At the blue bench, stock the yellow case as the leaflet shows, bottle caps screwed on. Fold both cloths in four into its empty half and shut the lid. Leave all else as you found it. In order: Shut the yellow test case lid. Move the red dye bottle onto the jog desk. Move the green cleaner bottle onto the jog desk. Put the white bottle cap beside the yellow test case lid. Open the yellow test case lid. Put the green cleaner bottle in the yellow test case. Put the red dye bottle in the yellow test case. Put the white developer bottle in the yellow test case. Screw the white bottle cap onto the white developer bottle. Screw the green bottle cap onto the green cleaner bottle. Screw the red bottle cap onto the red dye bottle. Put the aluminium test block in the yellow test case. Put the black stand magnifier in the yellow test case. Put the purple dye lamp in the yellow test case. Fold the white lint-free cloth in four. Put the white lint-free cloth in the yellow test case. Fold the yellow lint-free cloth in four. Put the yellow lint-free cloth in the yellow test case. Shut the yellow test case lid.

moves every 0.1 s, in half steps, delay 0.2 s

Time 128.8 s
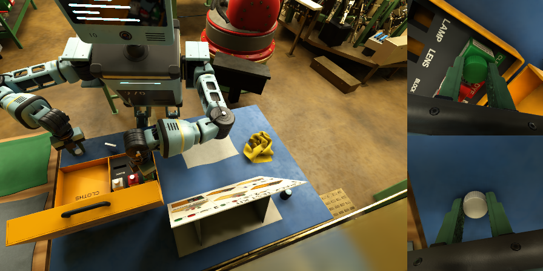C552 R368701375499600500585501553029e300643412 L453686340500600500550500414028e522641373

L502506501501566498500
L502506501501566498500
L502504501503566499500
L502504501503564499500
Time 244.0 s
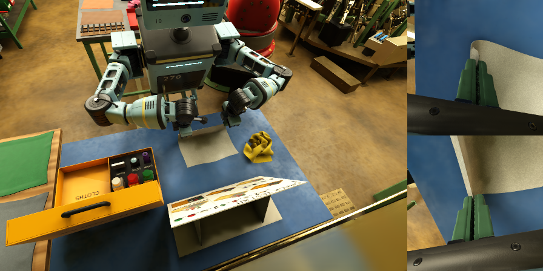C552 R485685392491595528529530409002e413640384 L538686409491595529530530409002e598643447

R501498498
L500500500
hold
hold
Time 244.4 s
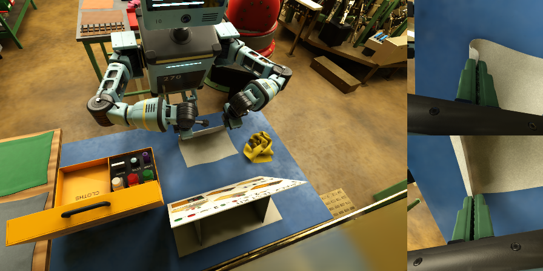C552 R485685391491595529529531409002e414640384 L538686408491595529530531410002e597641446

hold
R502502490504500502500 L503502493504500502500
R507506481508500502500 L508506484507500503500e493492492
R510510474512500503500 L512508475512500503500e485484484
R512510470515500507500e531492499 L512508468514500504500e478492481
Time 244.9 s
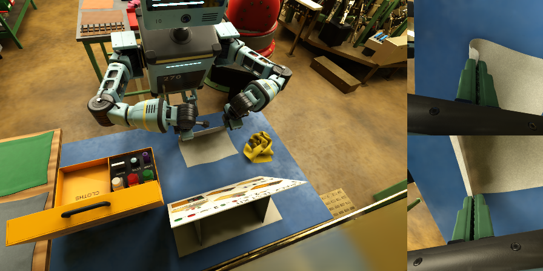C552 R486685389490594532529533410002e415640384 L539686407490594532529534410002e596640445

R512512468515500507500e537484501 L512510468515500505500e475502478
R513512466514500504500e537494501 L512512470515500505500e473498477
R510518469515500505500e539508502 L512516470514500504500e471494476
R509522471515500507500e544506505 L510520469514500504500e469500477
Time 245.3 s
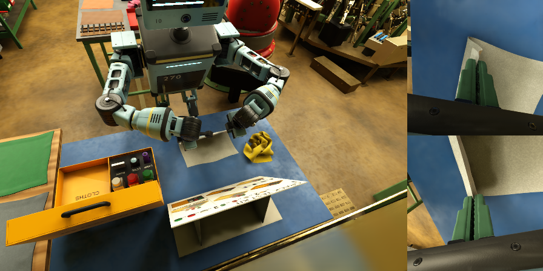C552 R489688382487590542527545415002e423639384 L542689400486589543528545415002e591639440

R509524471513500506500e548502507 L509524471514500504500e465504475
R510526469514500504500e550508510 L511526472514500504500e461502471
R508530473512500503500 L511528472512500503500e462508478
R507532475507500503500 L507530475507500503500
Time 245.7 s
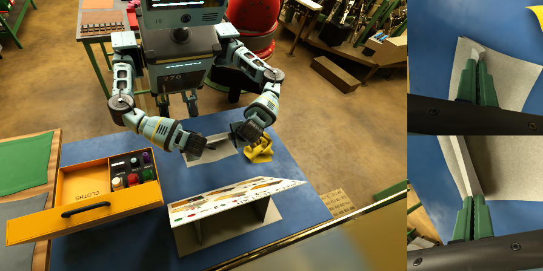C552 R491693376483583553525555421002e434641386 L544694393483584552526555421002e583639435

R505526480 L506526483504500502500
R503520488502498501500 L505520489503500499500
R501510494 L503510495
hold
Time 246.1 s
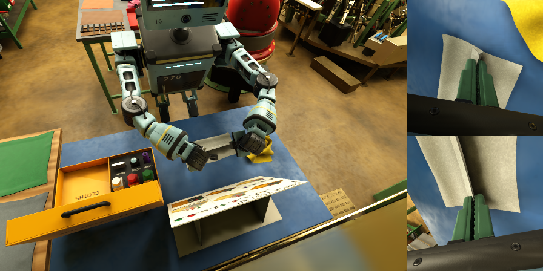C552 R493699372482581556525559423002e442644388 L545699389482581556525559423002e577643431

hold
hold
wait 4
R497498505500500500511 L498496504500500500511
R496494509499500502525 L498494508500500500525
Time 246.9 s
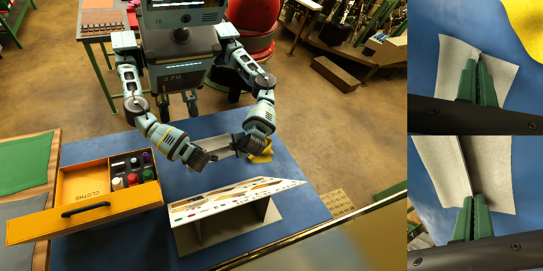C552 R493699371482581556525559423002e442645388 L545700389482581556525559423002e576643431

R497490512 L497492512
R499490513500500500521 L495492511500502500519
R498492510 L495490511
R496494509 L498492510
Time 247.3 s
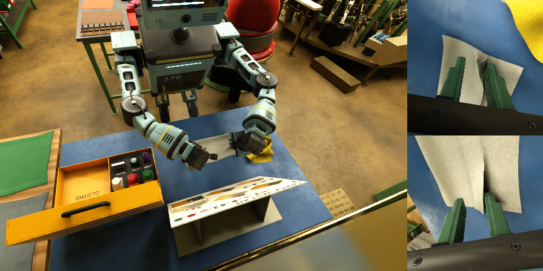C552 R492697373481581556525559423034e439644387 L545698391482581556525559423033e579642432

Re495490497 L499496506
R501498503 L499498502
hold
hold
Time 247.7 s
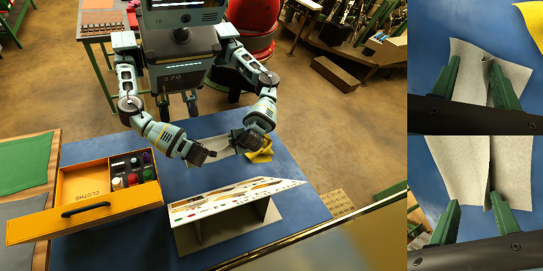C552 R491696375482581556525558423040e437642387 L544697393482581556525559423039e580641433

hold
R501496494495500497500 L501496494494500499500
R503492488488500497500 L503494488487500499500
R506488483483500494500 L506490483482500496500
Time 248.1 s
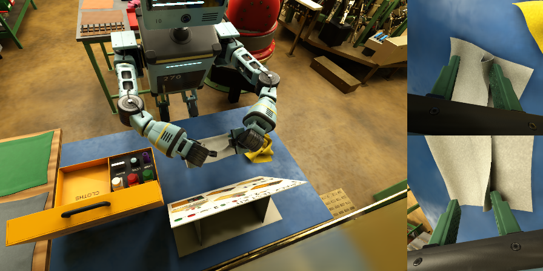C552 R492696374482582554525557422040e437642386 L544697392483582555525557422039e580641433

R507488479477500492500 L507488479479498493500
R509486476476500491500 L508486477477498492500
R507484475477500492500 L506484477475500493500
R509480476477500492500 L507482475475500493500e514472509
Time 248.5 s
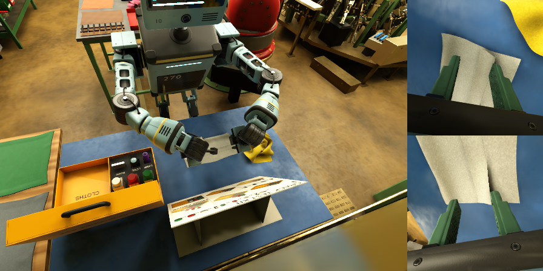C552 R493693370487590541528543414040e433637385 L546694388486590541528544414039e584638435

R509478476476500491500 L509480476477500494500
R507476475476500491500 L509476476477500492500
R506476477477500494500 L506476477477500492500
R507478481483500494500 L507480481481500493500
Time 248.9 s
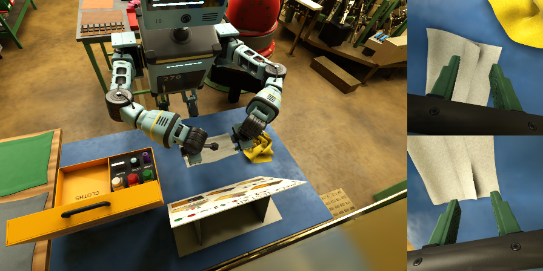C552 R495689365493597524530525408040e429632385 L548690382492597524530525408039e587632437

R507484485486500496500 L507484485486500496500
R502492492
R499498497498500499500 L499498497
L498500499500500500500
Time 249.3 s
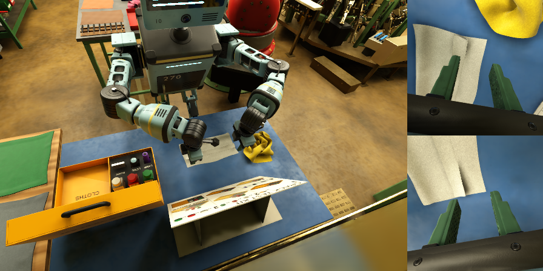C552 R496685361495599513530514406040e428629385 L549686379495599514530515406039e588629439

L500500500
R501502503 L501502503
R498506514498500499500 L494506513496500498500
R493510530495500497496 L486512526495500497496
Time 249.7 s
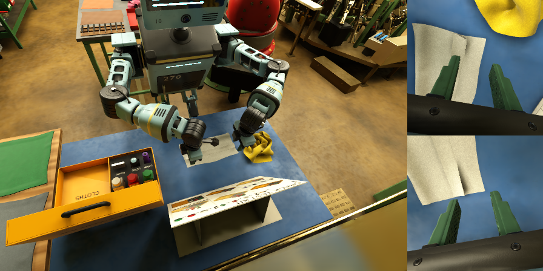C552 R496685362496599513530514406040e427629385 L549686379495599514530514406039e588630439

R491514544490500498500 L480514539493500497500
R491516553490500498495 L475518546488500497494e527496523
R491518558491500496500 L474520547488500497500
R489520557491500496500e471494500 L475520550491500496500
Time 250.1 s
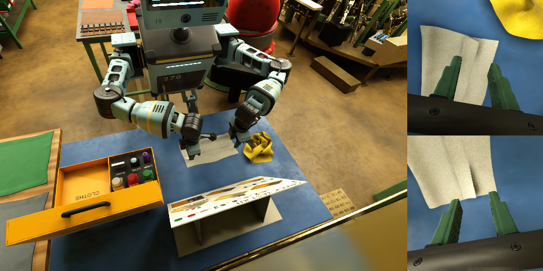C552 R494689372498600506530507405033e421629384 L543690388498600506531506405033e593630443

R487524553493500497500 L476524548491500496500
R487526551495500497500 L479528545
R490526541496500498500 L486526535498500499500
R493522525 L491520524
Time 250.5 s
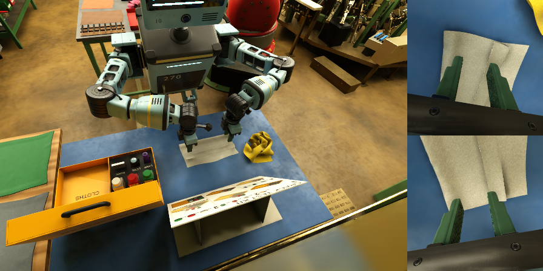C552 R491694384500600500530500405033e415629384 L538695398500600500531500405033e597631446

R496512514 L496512514
R498504504
R500500500
hold
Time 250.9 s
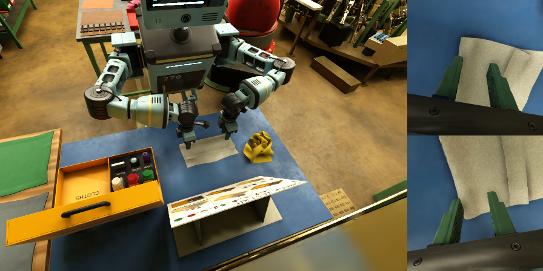C552 R490696386500600500530500405033e414630384 L538697401500600500531500405033e598632447

R500502500 L501502498
R501508498 L499508497
R501516498 L499516497
R501520498502498501500 L501520498
R501518498 L501518498
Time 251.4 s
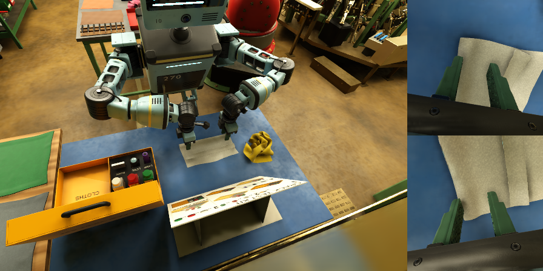C552 R490698386500600500530500405033e414631384 L537699400500600500531500405033e597633447

R501510498 L500510500
hold
hold
hold
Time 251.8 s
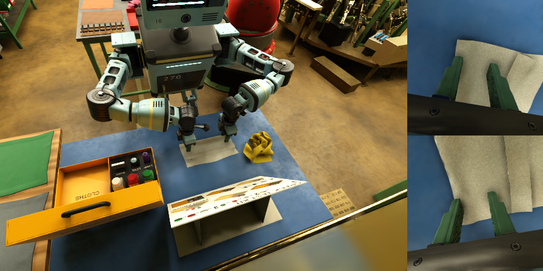C552 R491701385500600501531501405033e415633384 L538701400500600500531500405033e597634447

R500502500 L500502500
R500504500 L500504500
R500506500 L500506500
R500508500 L500506500
R500508500 L500506500
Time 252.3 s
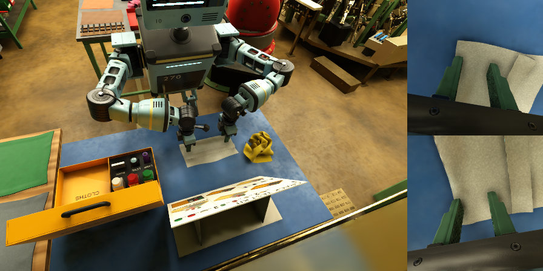C552 R491701385500600501531501405033e415633384 L538702400500600500531500405033e597635447

R498508499500500500497 L500506500
L500508500500500500497
hold
R500508500 L500508500500500500490
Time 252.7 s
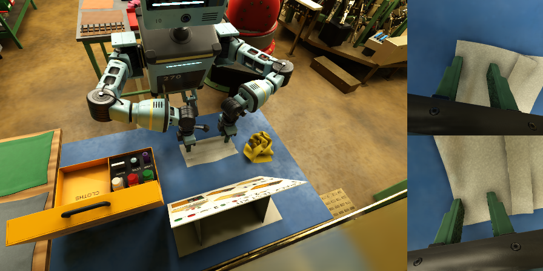C552 R491702385500600500531500405030e415633384 L538703400500600500531500405030e597635446

hold
L501508498502500501509
hold
hold
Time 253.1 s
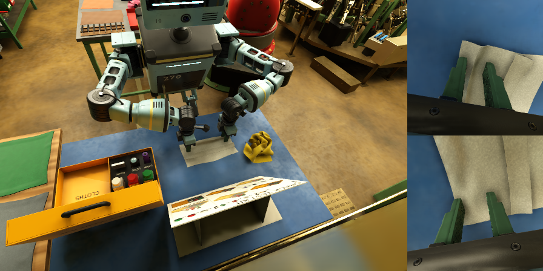C552 R491702385500600500531500405030e415633384 L538703400500600500531500405031e597635446

hold
hold
hold
R500508500500500500496 L501506503500500500495
hold
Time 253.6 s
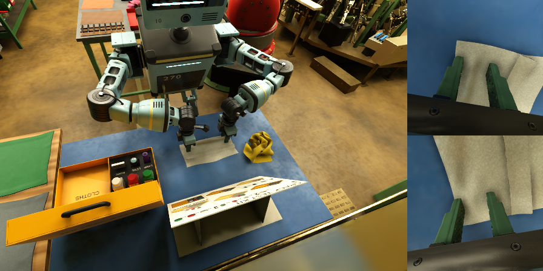C552 R491702385500600500531500405029e415633384 L538703400500600500531500405031e597635446

R498506499 L500508500
hold
R500506500500500500495 L500506500502500501494
hold
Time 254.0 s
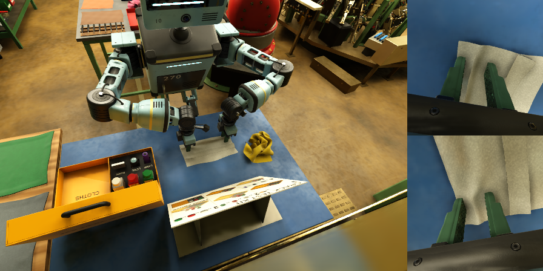C552 R491702385500600500531500405022e415633384 L538703400500600500531500405021e597635446

hold
R498508499
R498508499500500500494 L500508500500500500495
hold
hold
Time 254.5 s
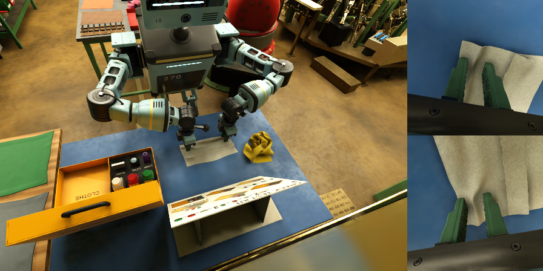C552 R490702386500600500531500405016e414633384 L537703400500600500531500405016e597635446

R501506498
R501506498502500501494 L502506501500500500494
hold
R498508499
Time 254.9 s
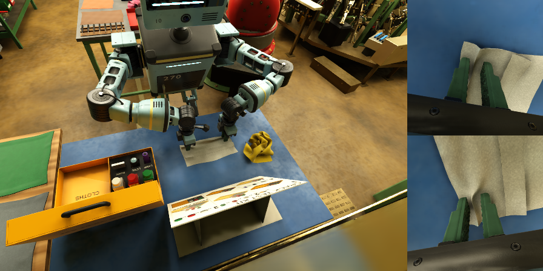C552 R491702386500600501531501405011e415633384 L537703400500600499531499405011e597635446

hold
R499506497500500500497 L501508498502500501497
R499506497499500502497 L501508498502500501504
hold
R499508497
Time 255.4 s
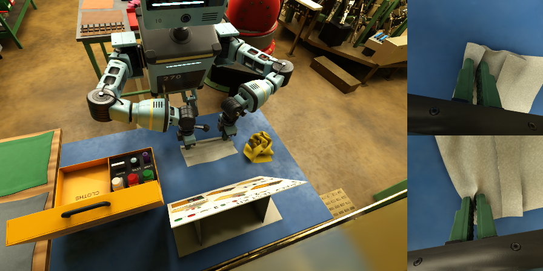C552 R491702386500600500531500405006e415633384 L537703400500600500531500405006e597635446

R499508497500500500495 L502506501500500500490
hold
R498506499 L503508499
hold
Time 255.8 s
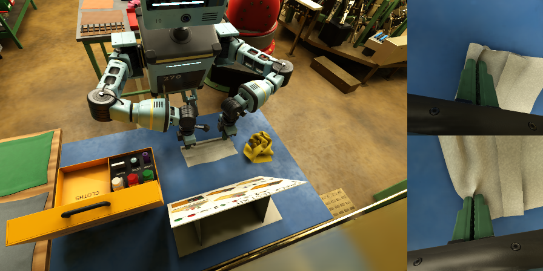C552 R491702386500600500531500405002e415633384 L537703400500600500531500405002e597635447

hold
hold
R499508497
L503506499
hold
R498506499
hold
L502508501
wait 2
R501494494504502502500 L502494496504500500500
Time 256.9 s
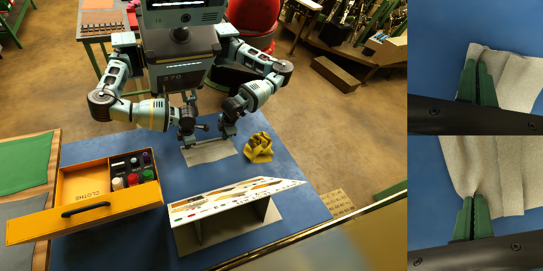C552 R491702386500600500531500405002e415633384 L537703400500600500531500405002e597635447

R501480487508502502500 L504480491508500502500
R504464482510500502500 L505464485510500502500
R505456480511500505500 L506454483512500503500
R507452479513500506500 L507450479514500504500
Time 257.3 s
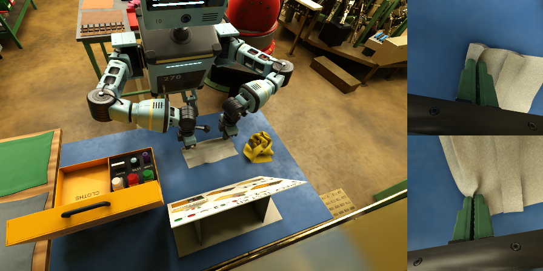C552 R491696383498600506531506405002e415632384 L538697398498600506531506405002e596634446

R508454477514500504500 L508454477515500505500
R508456473515502505500 L509456476515500505500
R509458471515502507500 L508456473515500505500
R509458471516500508500 L509456471517500506500e471478478
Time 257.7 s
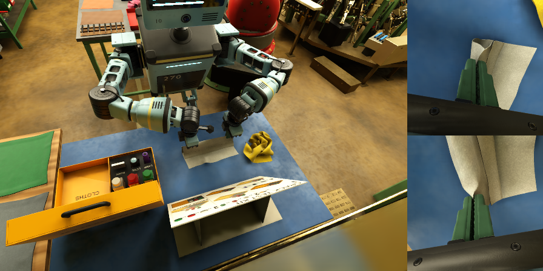C552 R493687378495599516530517406002e420629384 L540688393495599516530516406002e593631443

R509462471517498506500 L508460473517500506500e469482477
R507468475514500504500 L508468477514500504500
R504478482509500504500 L506478483510500502500
R502488492
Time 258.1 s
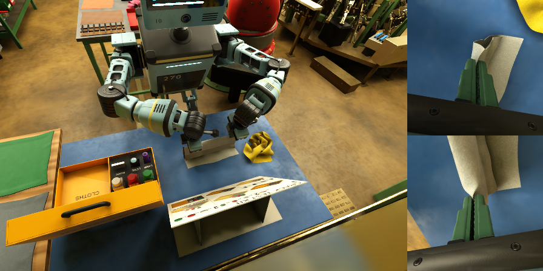C552 R495678372491595528529530409002e428628385 L542679387491595528529530409002e587628438

R500498500502500501500 L501498498
hold
hold
hold
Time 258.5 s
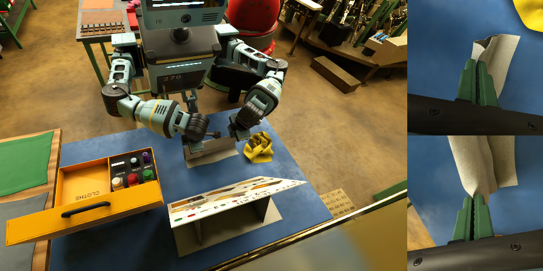C552 R495677371491595530529531410002e429627385 L542678386491595529529531409002e585627437

hold
hold
hold
hold
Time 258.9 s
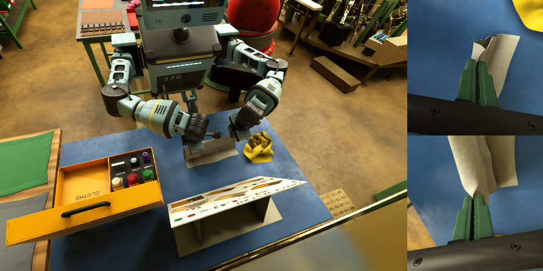C552 R495677371491595530529531410002e429627385 L542678386491595529529531409002e585627437

hold
hold
R497502505496500498500 L498504508496500498500
R495504515490500498500 L494506517493500497500
R493506525486500496500 L493506525486500496500
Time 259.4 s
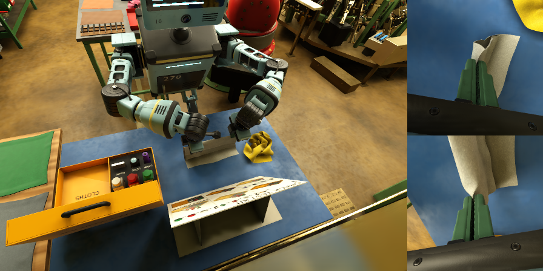C552 R495677371491595529529531409002e428627385 L542678387491595529529530409002e586627437

R491508529485500495500 L490508531485500495500
R490512531483500494500 L489514533483500494500
R489518533483500494500 L490518531483500494500
R489522534483500494500e467494500 L489522533485500495500
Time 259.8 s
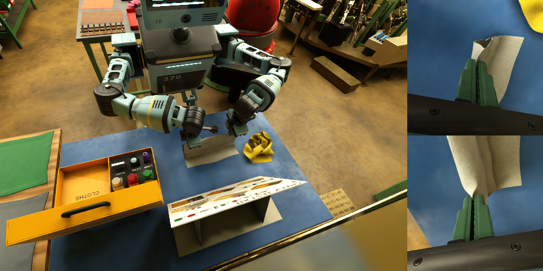C552 R493679377494598519530520407002e421626385 L540680392494598519530520407002e592627442

R489526534485500495500e473494501 L489528533485500495500e521498521
R489530533487500494500 L489532533485500495500
R490534531487500494500 L491534529486500496500
R492540527488498497500 L492540527490500498500
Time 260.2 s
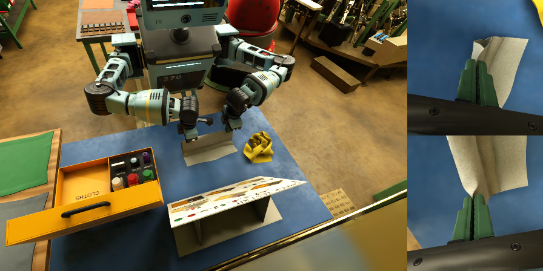C552 R491684384498600506530506405002e414625385 L538685400498600506531506405002e597627447

R493542525492500498500 L494542523492500498500
R494544522 L494546522
R493546519502500501500 L494544517503500499500
R494540513 L497538512504500500500
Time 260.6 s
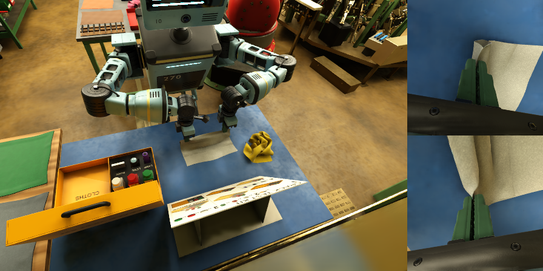C552 R489693390500600498530498405002e413629384 L536694405500600498531498405002e599631449

R497526507 L498528508
R499514502 L500514504
hold
hold
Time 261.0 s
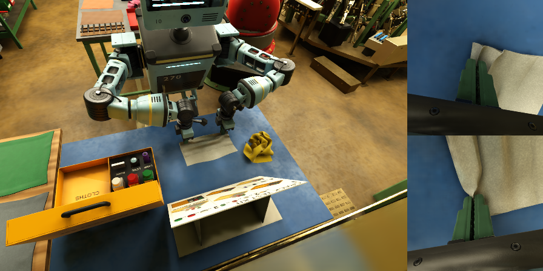C552 R488701392500600499530500405002e413633384 L535701408500600500531500405002e599635448

R500500500
R500500500502500501510 L500500500500500500510
R502498496502500501507 L502498496500500500507
R502494492500500500511 L503496493500500500511
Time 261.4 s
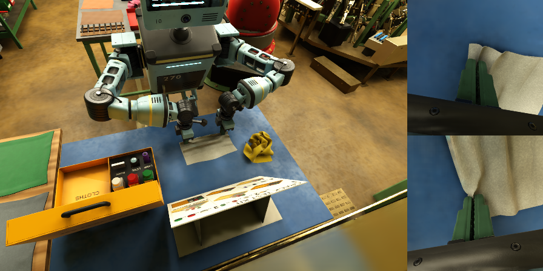C552 R488701392500600500530500405011e413633384 L535701408500600500531500405010e599635448

R502492490500498500500 L502492490
R503490488500498500519 L503490488500500500515
R506490487 L504490486
R506490487500500500513 L504490486500500500513
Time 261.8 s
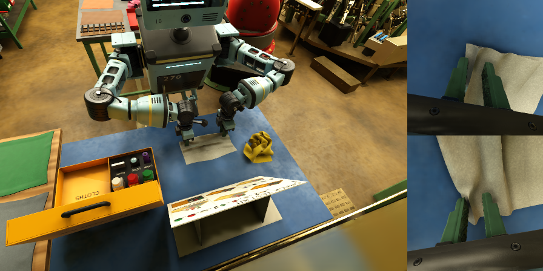C552 R489699390500600500531500405032e413632384 L536700406500600500531500405032e599634448

R503490488 L503490488
R503492488500500500512 L503490488500500500512e498486499
R503494488 L503494488e495492496
R503500488500500500507e504494500 L503500488500500500507e495498496
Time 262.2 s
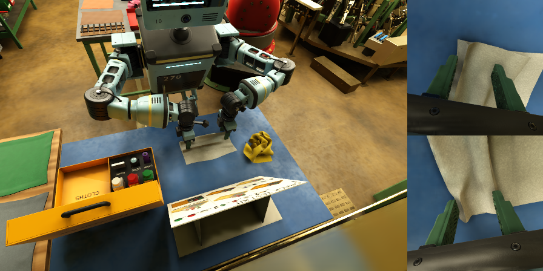C552 R490697388500600500531501405057e414631384 L537698403500600500531500405057e598633448

R502510490 L502510490
R504514491 L502514490
R502520496 L502520496
R501516498 L501516498
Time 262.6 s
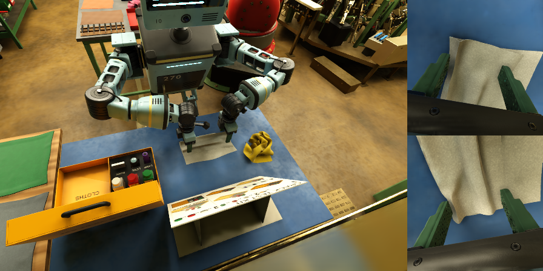C552 R490699386500600501531501405064e415631384 L537699401500600501531501405064e597633447

hold
hold
hold
R500502500 L500500500
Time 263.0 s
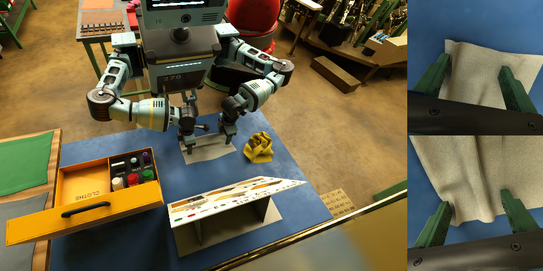C552 R491701385500600500531501405064e415632384 L537701401500600501531501405064e597634446

L500502500
R500504500 L500504500
R500504500 L500506500
R500506500 L500506500
R500506500 L500504500
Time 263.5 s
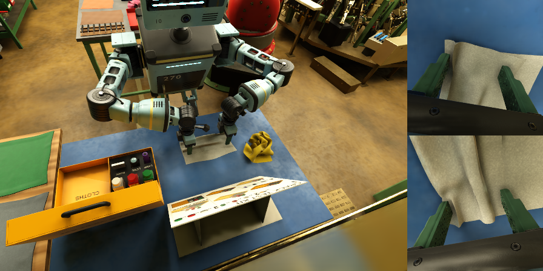C552 R491701385500600501531501405064e415633384 L537702401500600501531501405064e597635446

L500504500
R500506500 L500506500
R501506498500500500508 L500506500500500500506
R500506496 L502504496
R501504494500500500513 L504504495502500501506
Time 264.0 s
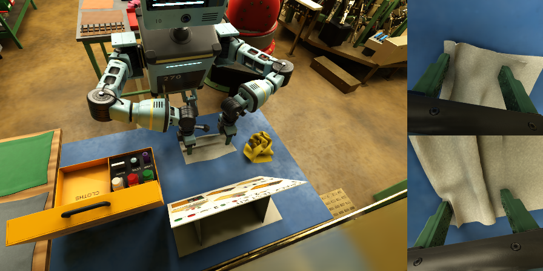C552 R491702385500600500531500405066e415633384 L537703401500600500531500405069e597635446

R502504492 L503504495
R503506493500500500507 L503506495500500500505
R502506492 L503504495
R502504492500500500507 L503504495502500501506
